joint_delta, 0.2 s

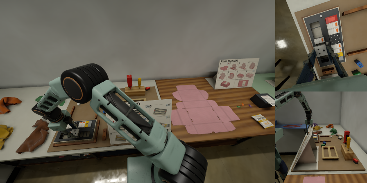R joints -50 56 20 77 -22 50 -14, 305 528 110, 0 -1 -100, 100 1 0, 43. Torso joints 423. Base. Camera 0 129 780, 69 -5 -73, -8 -100 0

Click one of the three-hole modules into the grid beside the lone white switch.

R500502499501500497501491 B500500500
